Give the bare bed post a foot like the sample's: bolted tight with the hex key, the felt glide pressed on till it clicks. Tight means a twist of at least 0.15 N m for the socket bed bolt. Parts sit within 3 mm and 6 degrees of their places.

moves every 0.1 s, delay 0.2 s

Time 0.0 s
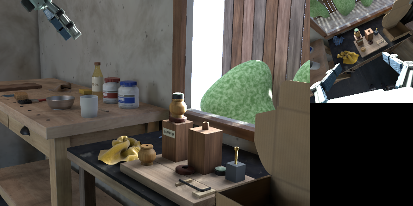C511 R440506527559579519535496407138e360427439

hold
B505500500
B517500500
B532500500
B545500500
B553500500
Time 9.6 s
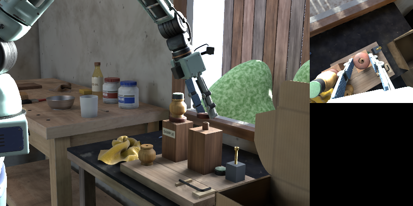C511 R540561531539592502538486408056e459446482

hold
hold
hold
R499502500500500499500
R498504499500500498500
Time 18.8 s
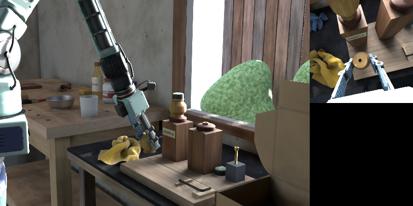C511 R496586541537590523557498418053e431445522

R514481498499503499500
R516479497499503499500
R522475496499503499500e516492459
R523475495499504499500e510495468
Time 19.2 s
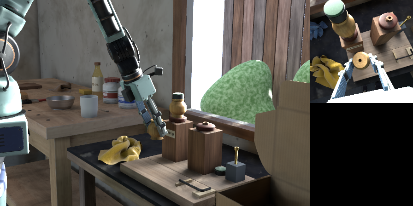C511 R502576540539590519553495416053e436438505

R527473495498504499500e508498474
R535470493498505499500e509500477
R542471492498505499500
R546475490498505498500
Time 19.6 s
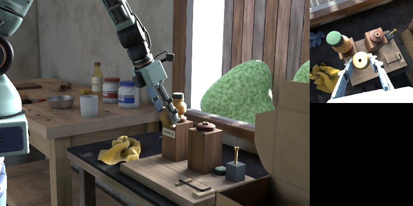C511 R513564537541590514548491413053e441435490

R544484490498505498500
R537496492498504498500
R527506495498503498500
R513511498499502498500
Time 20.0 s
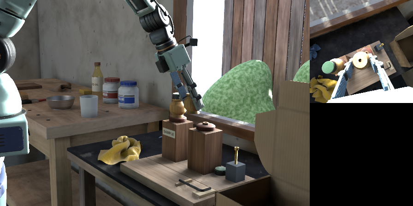C511 R531554533543590508541488410053e447438484

R504511499
R500508499500501499500
R500504500
R500502500
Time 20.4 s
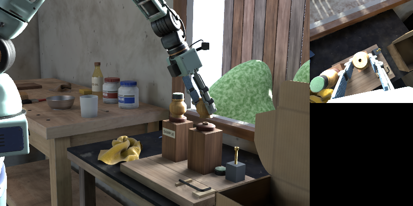C511 R539558531545589505538486409053e452441486

R500501500
hold
hold
R499501500
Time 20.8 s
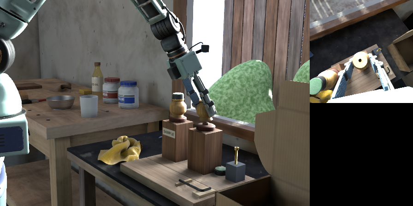C511 R539559531545589505538486408053e453442487

R498503500
R498504499
R499504500
R500503500
R501502499
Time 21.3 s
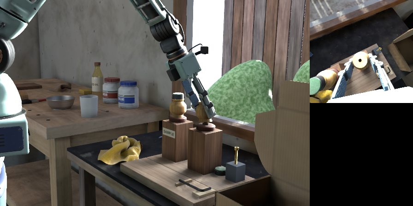C511 R539560531545589505537486408053e453442488

R501501497
hold
R500502497
R500501498501500500500
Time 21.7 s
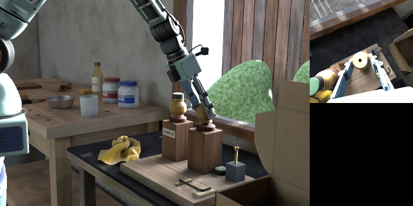C511 R539561530545589505538486408053e453442488

R501501498503500501500
R501501498506500503500
R501502499507500503500
R501503499507500503500
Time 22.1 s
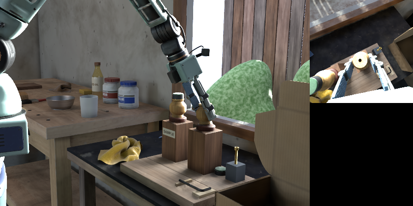C511 R539562530544589508538489408053e454442486

R501503500505500502500
hold
R500502500
R500502500500500500500
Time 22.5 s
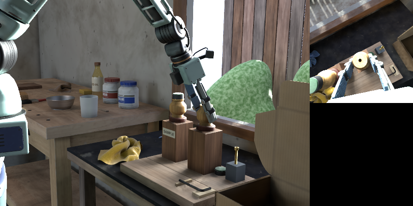C511 R539562529541590516538499408053e457443479

hold
hold
R500500500
hold
hold
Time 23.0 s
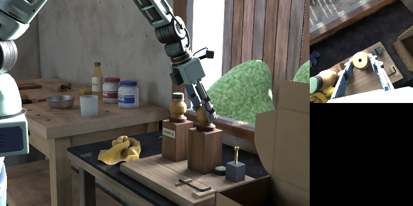C511 R539562529541590516538499408053e457444479

hold
R500500500500500500517
hold
hold
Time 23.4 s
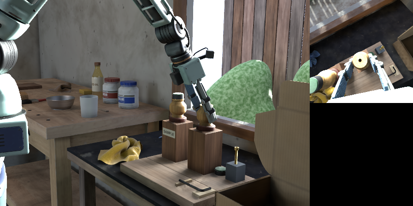C511 R539562529541590516538499408053e457443478

hold
R500498500
R498491499
R496480497
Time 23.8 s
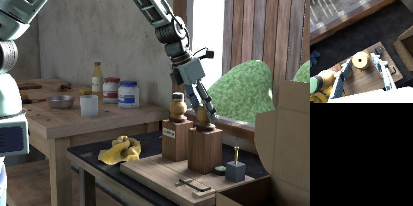C511 R539562529541590516538499408070e457443478

R497467494
R503461490500501501480
R516466481501506505500
R528478474502512509464
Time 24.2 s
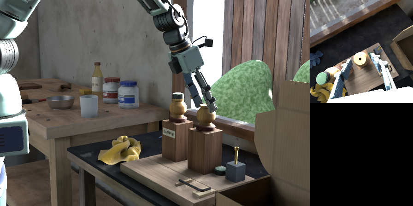C511 R538552527541590516538499407070e452440475

R535497471503518513500
R535514473502523516480
R529529478501526517500
R523539483500526516500
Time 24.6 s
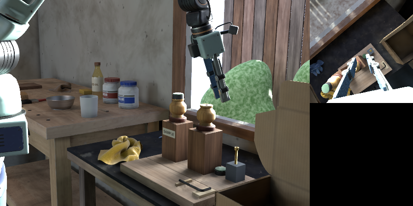C511 R550545516529595512517507402030e457443469

R515544487498525514500
R509544491497522512500
R505537496497517508500
R503530498497513506500
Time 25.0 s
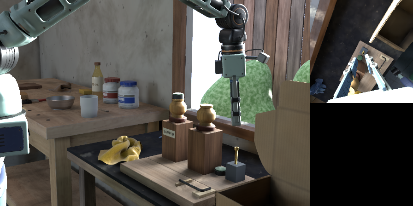C511 R559562509508600504477506403030e475462473

R501520500498509503500
R500512500499505502500
R500505499
hold
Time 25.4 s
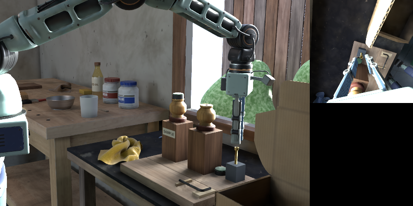C511 R560574508500600500460500408030e482475478

R500500500
hold
R500501500
R500507501500500499500
R499511501
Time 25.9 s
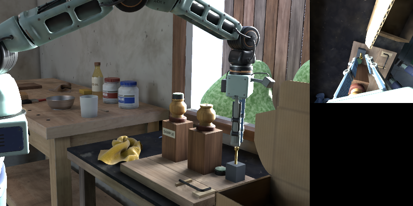C511 R560575508499600500459500409030e483476479

R499511501
R500508500
R500505500
hold
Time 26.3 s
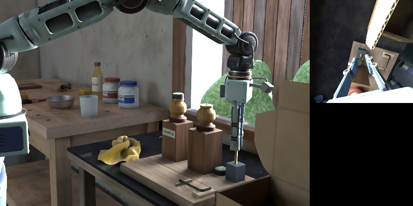C511 R559579509500600500459500409030e483477479

hold
R501499500500500500470
hold
R500500500
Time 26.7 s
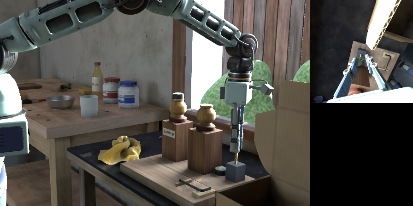C511 R559579509500600500459500409030e484478479

hold
hold
hold
hold
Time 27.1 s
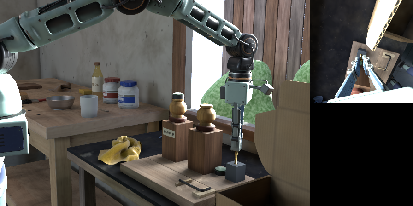C511 R559579509500600500459500409011e484478479

hold
R500491500
R500479500
R500465500
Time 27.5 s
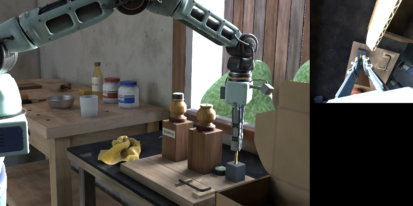C511 R559579509500600500459500409011e484478479

R500456500
R499449501500498500500
R497448503500496500500
R492449508500495501500
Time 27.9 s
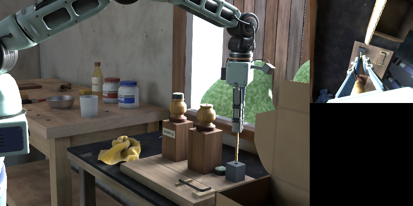C511 R560563509501600500460500408011e481472478

R488452513500493501500
R483455518500492500500
R479458521500492500500
R476464525500493501500
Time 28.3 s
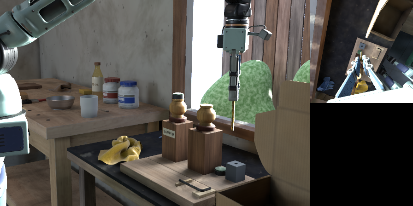C511 R555541513500600500468500405011e475464479

R475471527500493501500
R476479525500494501500
R480488521500496500500
R486496515500497500500
